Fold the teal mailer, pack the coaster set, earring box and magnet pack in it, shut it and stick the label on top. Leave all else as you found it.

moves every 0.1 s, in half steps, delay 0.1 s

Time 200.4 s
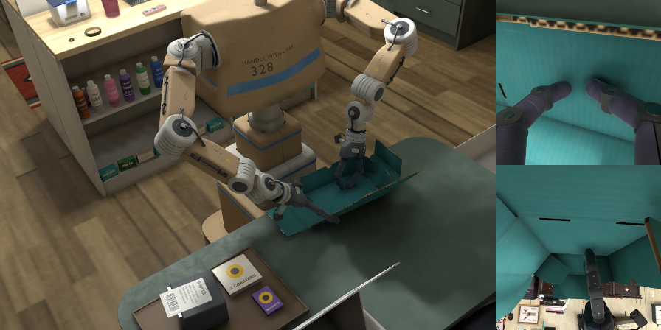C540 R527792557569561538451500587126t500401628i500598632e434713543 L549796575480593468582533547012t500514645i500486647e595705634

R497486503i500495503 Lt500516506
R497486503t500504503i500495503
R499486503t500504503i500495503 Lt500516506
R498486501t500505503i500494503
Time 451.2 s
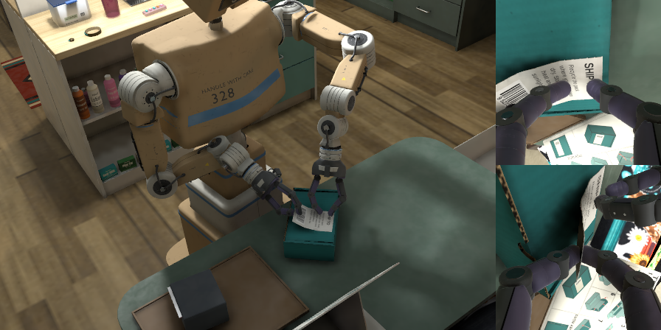C540 R508778532570542442546412491000t500496645i500506646e410771569 L528780533486588455596500471014t500516646i500486647e560701611

L498516501
L499518503
L497518503
hold
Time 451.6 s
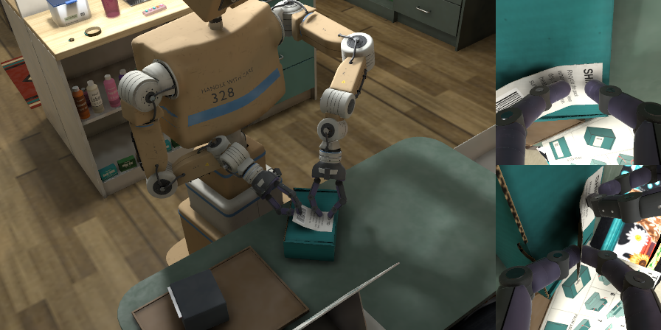C540 R509778532570542442546412491000t500496645i500506646e410771569 L529781532487588454596499471012t500514645i500485646e560702611

Lt500503502
hold
Rt500518490i500471482
R502494499t500506497i500489495
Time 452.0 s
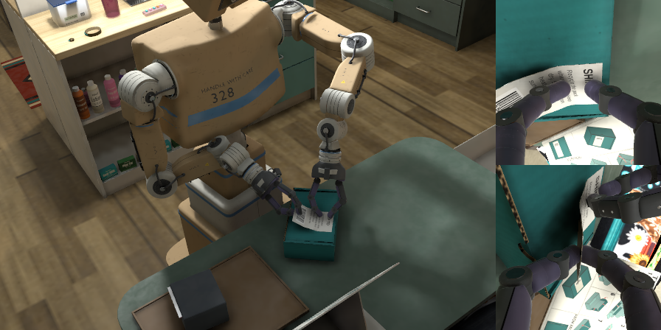C540 R508778532570542442546412491000t500496645i500506646e410771569 L528781532487588454596499471012t500514645i500485646e560702611

R504490500t500499500i500501500 Lt500504503
R504488500t500497500i500503500
R502490499t500495500i500505500 Lt500505503
R496494502t500491500i500508500
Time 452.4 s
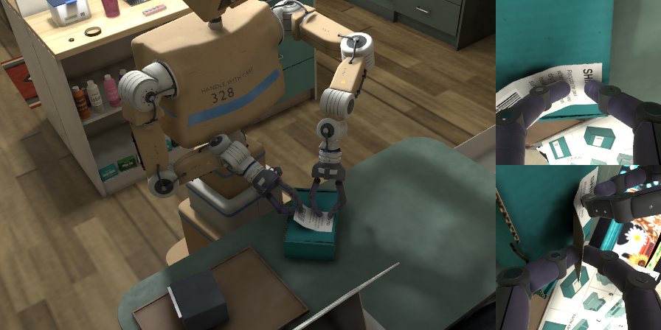C540 R509777532570542442546412491000t500492645i500509646e412771570 L529781532487588454596499471012t500513645i500485647e560702611

R492498501t500490501i500506500 Lt500506503
R492498501t500492501
R492496501t500495500 Lt500507504
R489498500t500498500
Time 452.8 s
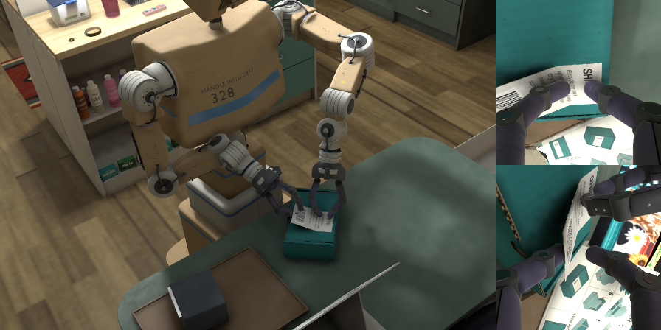C540 R509776532570542442546412491017t500481646i500515646e411771570 L529781532487588454596499471012t500513645i500485647e560702611

R489498500 Lt500508504
R500496500t500502500 L498498501500500500500
Rt500503499 Lt500509503
Rt500503500
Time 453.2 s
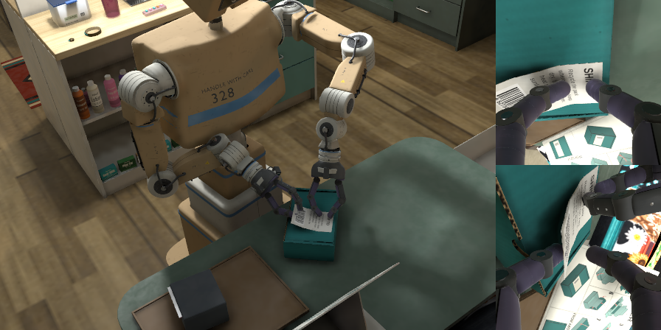C540 R508776532570542442546412491017t500481646i500515646e411771570 L528781532487588454596498471016t500517648i500485647e560702611

Rt500503500
Rt500503500
Lt500502501
Lt500502500
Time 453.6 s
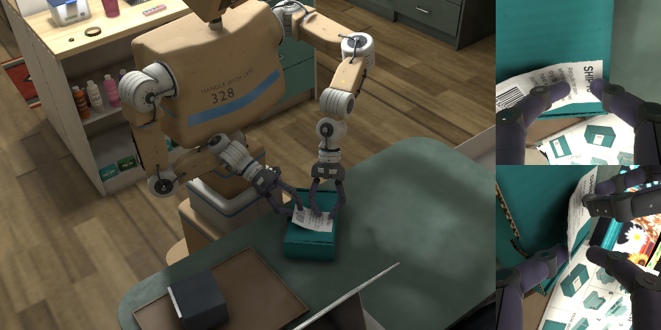C540 R508776532570542442546412491013t500485646i500515646e411771570 L528781532487588454596499471017t500519648i500485647e560702611

R498498501 Lt500501500
L500506504t500501500
L500512504503500501500t500500499
L499516507
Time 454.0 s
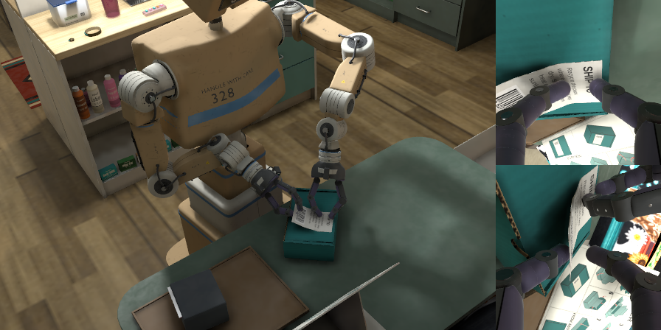C540 R508776532570542442546412491013t500485646i500515646e411771570 L528781532487588453596499471017t500518646i500485647e560702611

L497522508505500502500t500499500
L497522508
Li500503499
Rt500499500 L496522511t500496499i500509497
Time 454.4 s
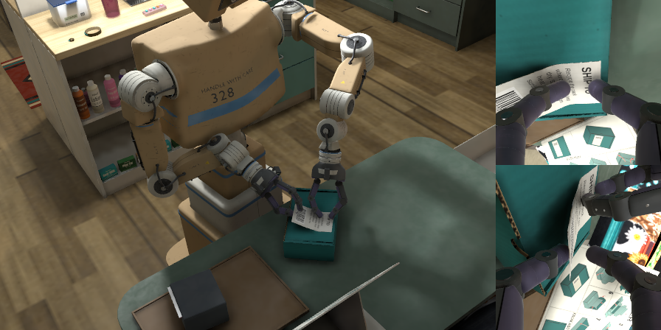C540 R508776532570542442546412491013t500485646i500515646e411771570 L529781532487588454596499472016t500517645i500485647e559703611

Lt500492497i500514494
L496522511t500491497i500512495
Lt500493498i500506497
Lt500503503i500488505
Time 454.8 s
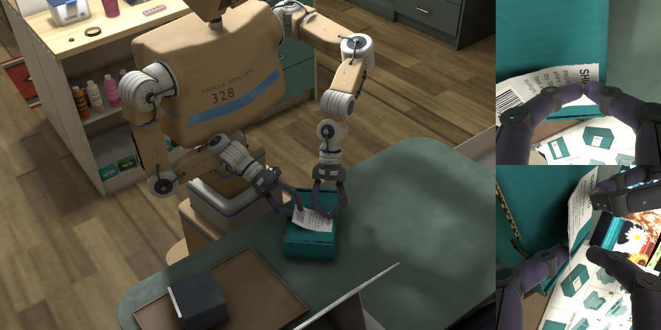C540 R508777532570542442546412491014t500484646i500515646e411771570 L529782532488588454596498472000t500512642i500497642e560703611

Lt500505504
L493518510t500505505
R496498502 Lt500505504
R495498502 Lt500505504i500494502
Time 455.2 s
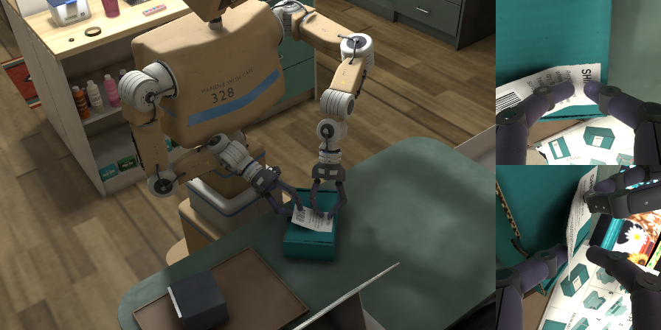C540 R508776532570542442546412491014t500484646i500515646e411771570 L529781532487588454596499472009t500513644i500488646e560703611

R493498503t500501499 Lt500506504
R491498504 Li500495502
R489498505 Lt500508504
R498498501t500503499 L498498501500500500500t500508504i500495501
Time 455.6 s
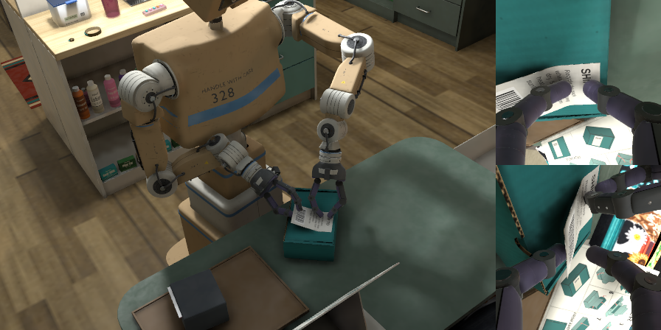C540 R508777532570542442546412491015t500483647i500515646e410771570 L529781532487588454596499472010t500512645i500486646e560703611

Rt500503499 Lt500509504i500496501
R500496500t500502499 Li500499500
Li500502500
Li500503499
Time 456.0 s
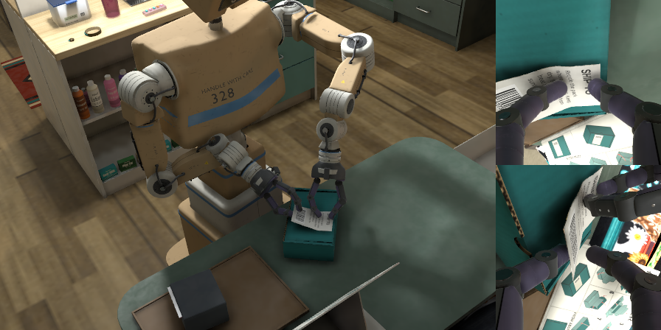C540 R508777532570542442546412491012t500486645i500515646e410771570 L528781532488588453596498472018t500517648i500482647e560702611

Lt500504501
hold
Rt500499500 L500508504t500503500
Rt500499501 L498514505503500501500
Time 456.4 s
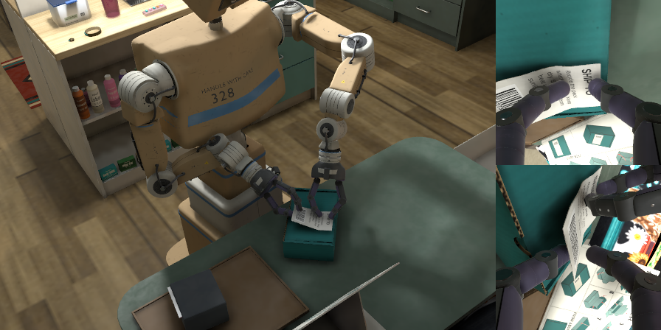C540 R508777532570542442546412491012t500486645i500515646e410771570 L528781532487588453596499472016t500517647i500485646e560702611

L499518507t500502500
L498524510505502502500
L498524510
hold
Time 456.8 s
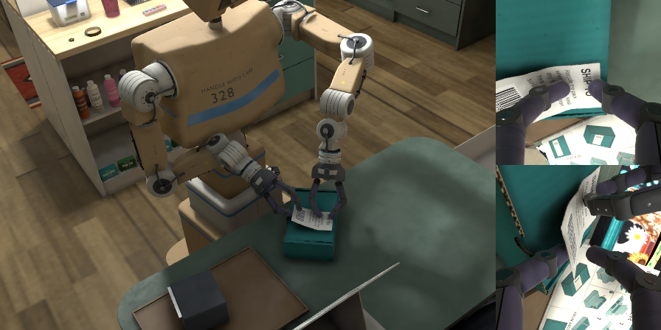C540 R507777532570542442546412491013t500485646i500515646e410771570 L528781531487588453596499471016t500517646i500485646e560703611

Lt500501502
hold
Lt500501502
R499496503 Lt500501502
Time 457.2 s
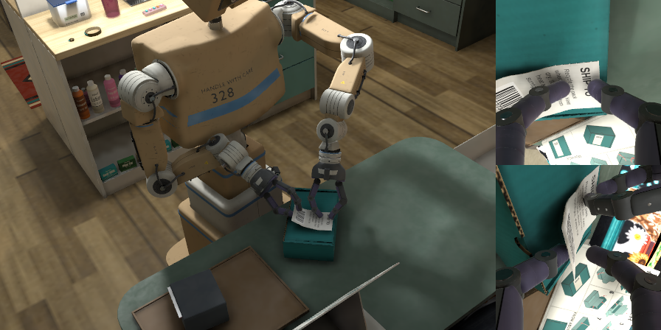C540 R508777532570542442546412491013t500485646i500515646e410771570 L529781531488587453596498471015t500516646i500485646e559703611

R495496502
R493498503500498500500 Lt500501502
R493498503 Lt500501502
R491498504
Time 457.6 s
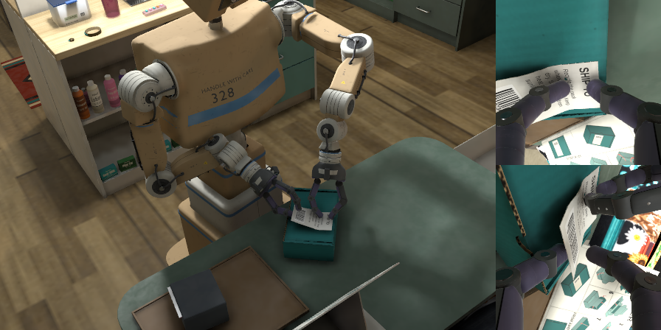C540 R507777533570542443546412492014t500484647i500515646e409771570 L529781531488587453596498471015t500516646i500485646e560703611

R490498502t500501499
R490498502
R498498501 L498498501500500500500
Rt500502498
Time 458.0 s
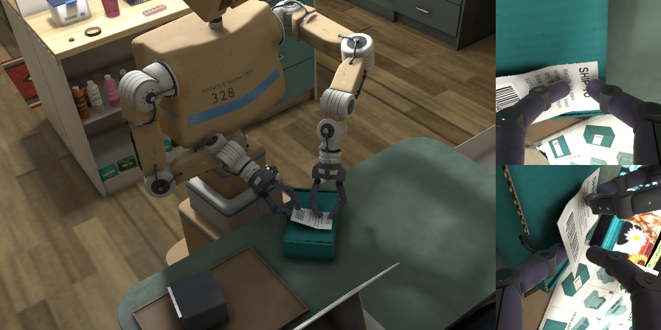C540 R507777533570542443546412492015t500483647i500515646e408771570 L529781531488587453596498471014t500516646i500485646e560703611

Rt500501499
hold
Rt500500501
hold
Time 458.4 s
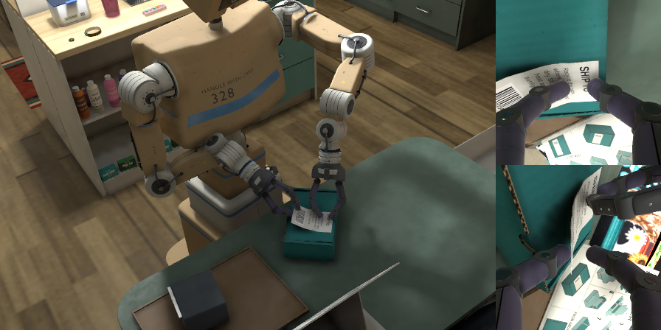C540 R506777533570542442546412491013t500485645i500515646e409771570 L529781531488587453596498471015t500516647i500485646e560702611

R500498500 L498502505
L496508506503500501500t500500499
L497514508503500503500
L496520511505500502500
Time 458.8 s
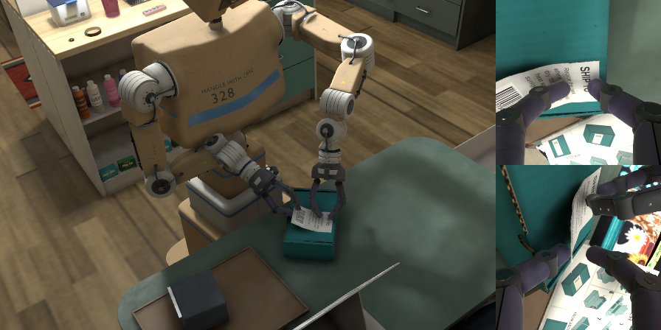C540 R507777533570542442546412491013t500485646i500515646e409771570 L528781531487587453596498471016t500517646i500485646e560703611

L495522513505500502500t500498500
hold
hold
R498498501 Lt500497500
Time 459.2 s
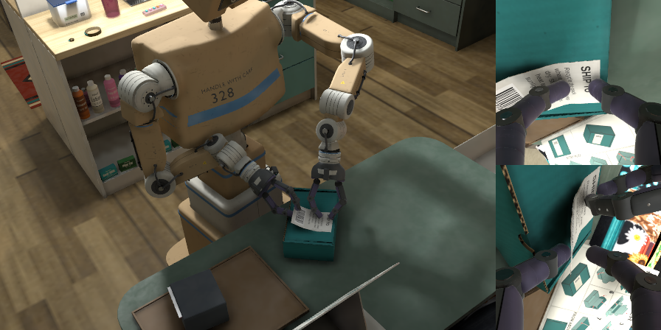C540 R507777533570542442546412491013t500485646i500515646e409771570 L528781531488587453596498471016t500517646i500485646e560703611

R496498502
R495498502 Lt500497500
R495498504 Lt500496500
R495498504
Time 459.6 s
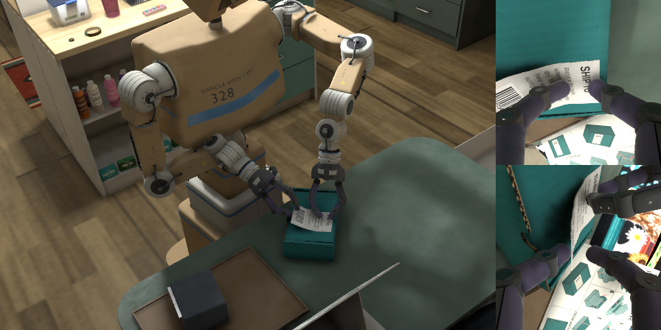C540 R506777533570542442546412491013t500485646i500515646e408771570 L528781531488587453596498471016t500517646i500485646e560703611

R495496502500502500500
R493496503 L495522513
R493498503
R493498503 Lt500496500
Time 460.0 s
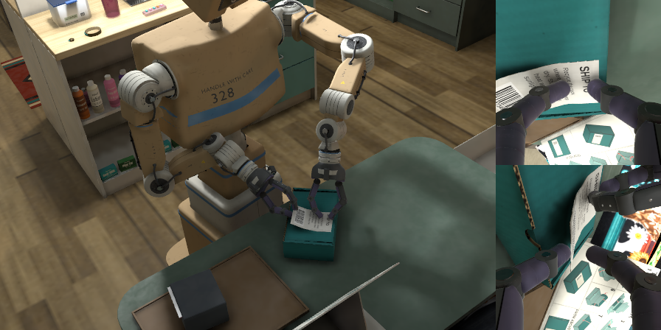C540 R504777533570542442546412491013t500485646i500515646e407771571 L528781531488587452596498472015t500516646i500485646e560703611

R493498503
R493498503
R492498501
Lt500495500
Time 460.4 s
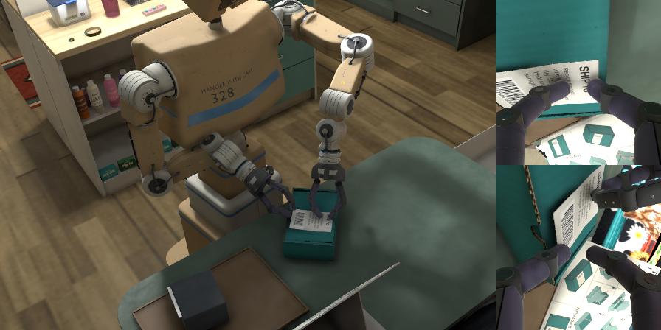C540 R503777534570542442546412491013t500485646i500515646e406771572 L528781531488587453596498471012t500513645i500485646e560703611

R496496502 Lt500499502
hold
L496520511506502504500t500500502i500500501
Lt500501501
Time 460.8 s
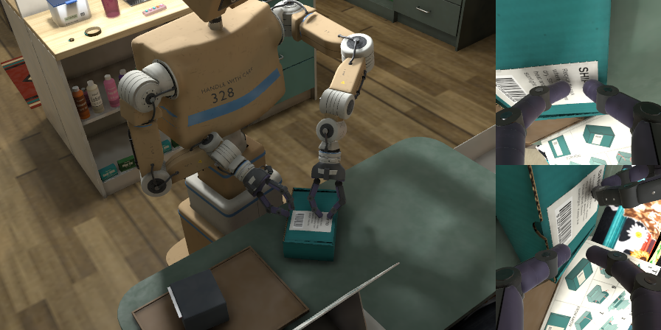C540 R502777534570542442546412491013t500485646i500515646e406771572 L528781531487587453596498471011t500512646i500485646e560703611

Lt500502501
R497492488500496500500 L494516511505500502500
R492474458500490500500 L493500510t500503502
R488460433500484500500t500498500i500502501 L495488502t500502501
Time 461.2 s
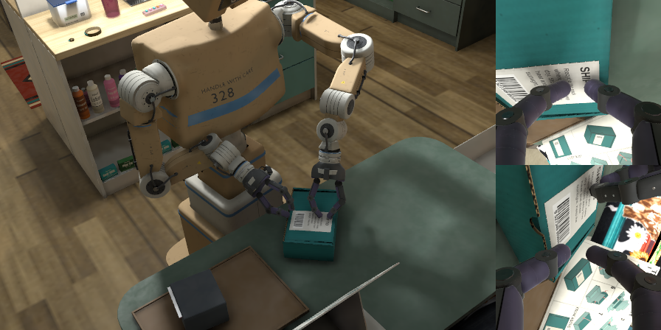C540 R502775530571542444546412492013t500485646i500515646e403770566 L528781532487588454596499471012t500514646i500485647e559703611

R487454427499482498500 L493484485t500503501
R487456427499482498500t500497500i500503501 L492484473t500501500
R486460430500482500500i500502500 L491490469t500500499
R484466430501484502500t500498500i500503500 L492496467
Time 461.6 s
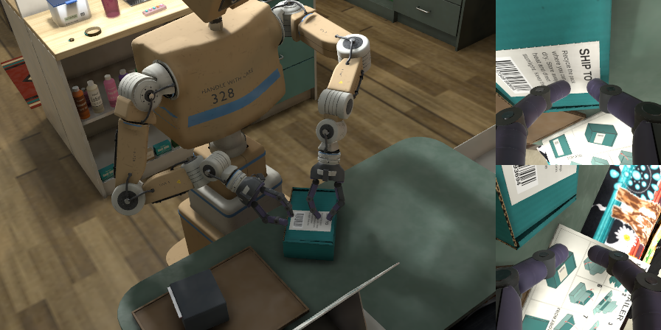C540 R500765513578541453546411499019t500482646i500517647e389754533 L527779527486589456596500471014t500516647i500485647e555701607

R483466427503482501500 L495506478
R483468427503482501500i500501500 L498514496
R488478453503488503500 L500518504
L500518504
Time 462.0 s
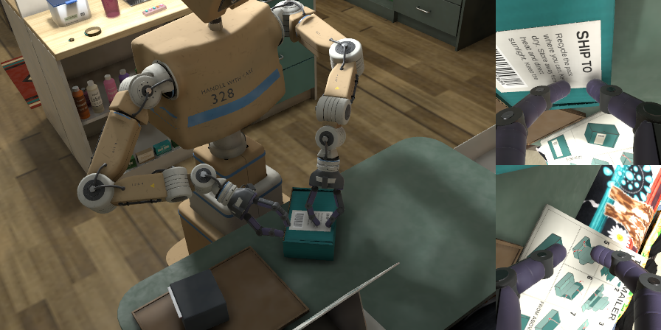C540 R497759500582541460546411503021t500481646i500519647e382737520 L526781523486588455596500471014t500515646i500485647e551703605

L498518505
R501500502500498500500 L498516505
L496502506i500500499
L492488506t500502502
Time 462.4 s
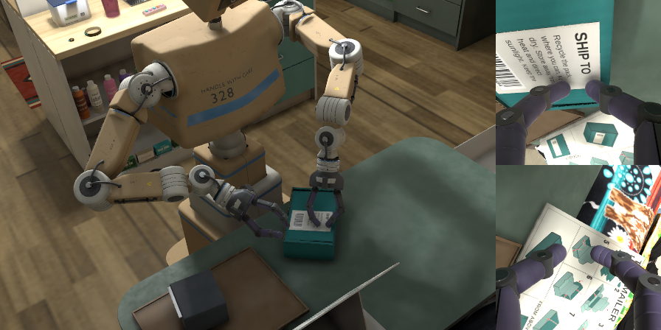C540 R497759499582542462547412503021t500481646i500519647e381733518 L526781523487588455596500471013t500515645i500485647e551703605

R499496503 L480482509
L465484511
L457490512t500499499
L456496513i500500501
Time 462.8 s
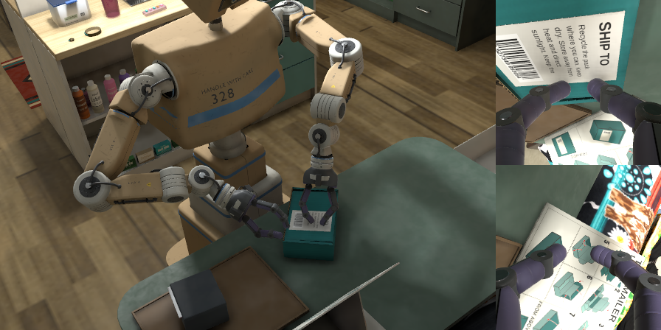C540 R497759499582542462547412503021t500481646i500519647e381733518 L519779525486588455596500471015t500516647i500485646e550702605

L455498511
L457498511
L471506509
L490514507
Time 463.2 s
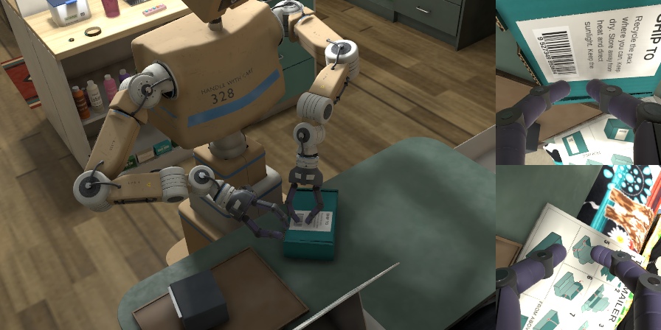C540 R497759499582542462547412503021t500481646i500519647e381733518 L511779526486588455596500471014t500515646i500485647e548702603

L498520505
L501518502
L500514504
L498512505
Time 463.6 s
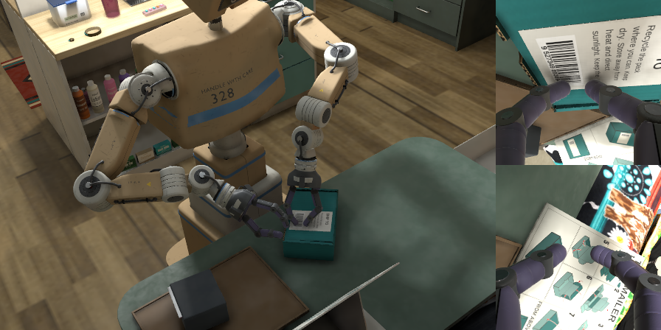C540 R497759499582542462547412504021t500481646i500519647e381733518 L511782526487588454596500471013t500514645i500485647e547704603

L499498507t500502502
L500484509
L504480520
L508482532e525484513
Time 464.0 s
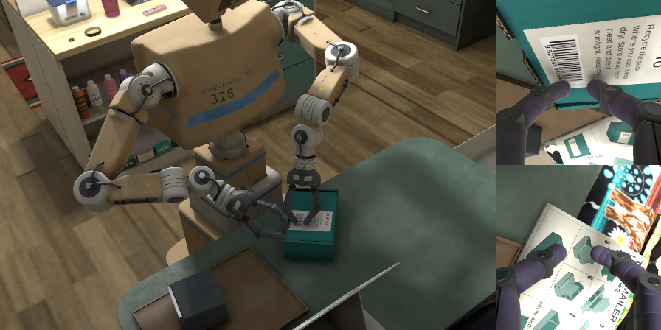C540 R497759499582542462547412503021t500481646i500519647e381733518 L511780528486588455596500471015t500516647i500485647e549703604

L509490540t500499500
L507496541t500499499
L504506529
L501516513
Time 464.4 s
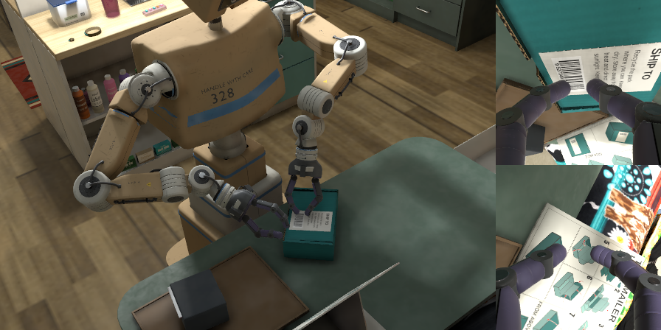C540 R497759499582542462547412503021t500481646i500519647e381733518 L513779535486588455596500471014t500515646i500485647e554702607

L500520504
L499518503
L500514504
hold
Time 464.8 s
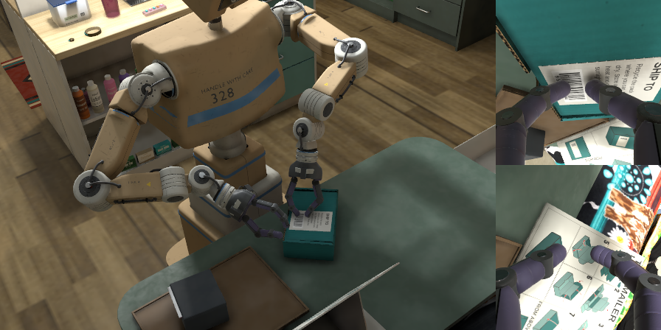C540 R497759499582542462547412504021t500481646i500519647e381733518 L513782535487588454596500471013t500514645i500485647e555704608

hold
Lt500502502
hold
R502496504
Lt500503502
hold
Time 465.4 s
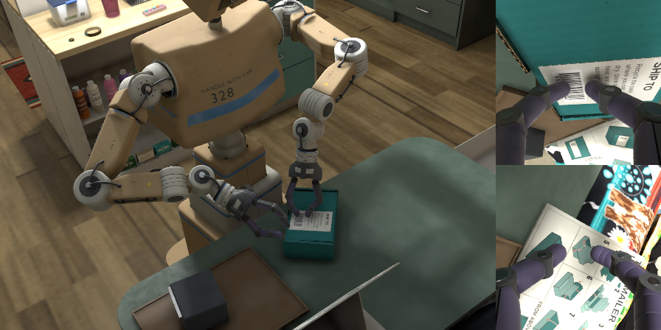C540 R497759499582542462547412503021t500481646i500519647e382733518 L513782535487588454596499471013t500514645i500485647e555704608

R501498502
Lt500504502i500500499
hold
L500510504t500504503
L500506504t500505503
L500502504i500500501
L499500503
L499496503t500505502
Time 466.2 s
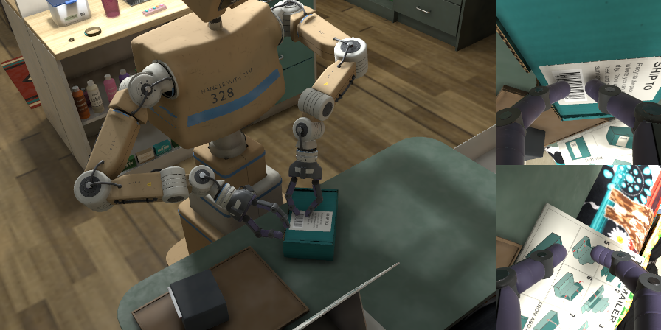C540 R497759499582542462547412503021t500481646i500519647e382733518 L513781535487588455596500471014t500515646i500485646e555704608

L501490502
L502478504
L501466508t500502499i500497500
L506458528t500500498
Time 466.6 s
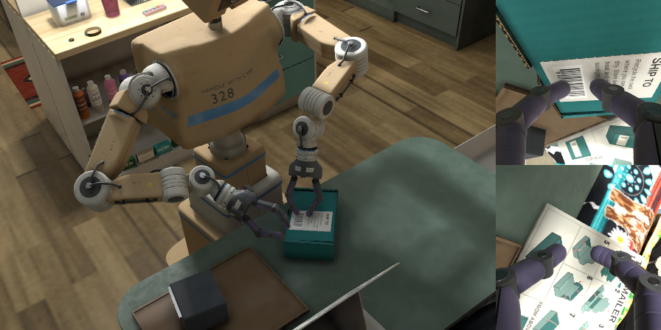C540 R497759499582542462547412503021t500481646i500519647e382733518 L513779535486588455596500471018t500519648i500485647e555702608

L514456551
L523454575t500504499i500494500
L526452593t500503500i500496500
L527452600t500509500i500490500e556462556
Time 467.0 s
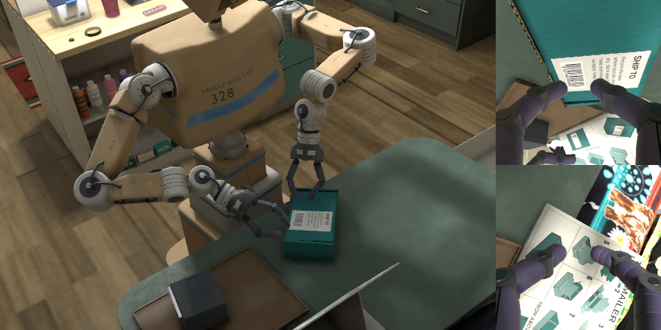C540 R497759499582542462547412503021t500481646i500519647e381733518 L516769548487588455596500471025t500521646i500480647e566696617

L527452600t500503500i500496500
L528452602t500510500i500489500
L527452595
L517470563
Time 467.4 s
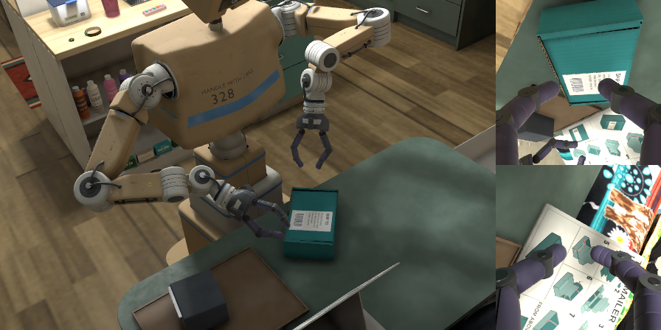C540 R497759499582542462547412503021t500481646i500519647e381734518 L521760566487588454596500471038t500527646i500473647e574689627

L507488525
hold
hold
hold
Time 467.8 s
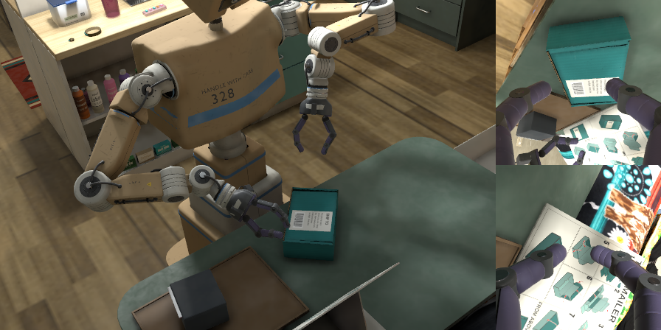C540 R497759499582542462547412503021t500481646i500519647e381734518 L524756574486588455596500471050t500533646i500467647e577686633

hold
L500498504
hold
L502498504
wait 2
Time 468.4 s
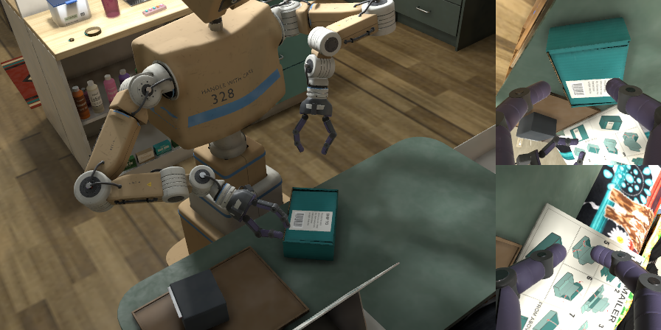C540 R497759499582542462547412503021t500481646i500519647e381734518 L524756574486588455596500471051t500533646i500467647e578686633

hold
hold
hold
hold
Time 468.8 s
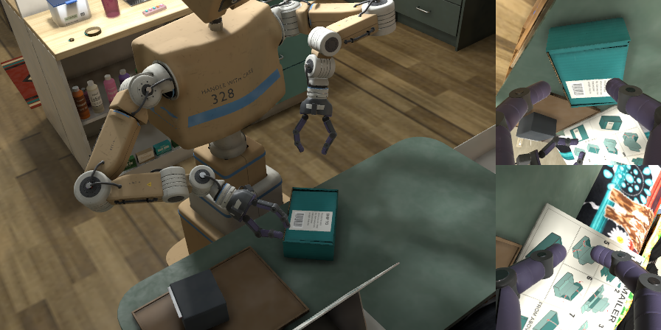C540 R497759499582542462547412503021t500481646i500519647e381734518 L524756574486588455596500471051t500533646i500467647e578686633

hold
hold
hold
hold
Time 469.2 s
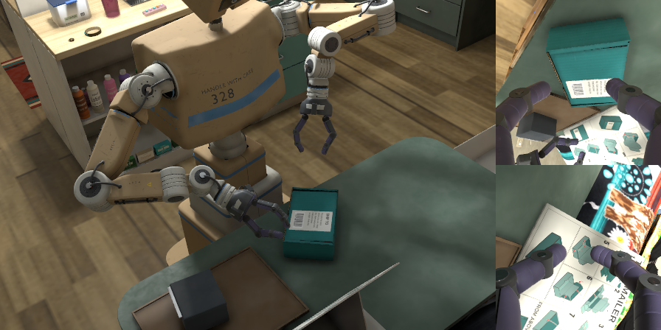C540 R497759499582542462547412503021t500481646i500519647e381734518 L524756574486588455596500471051t500533646i500467647e578686633

done
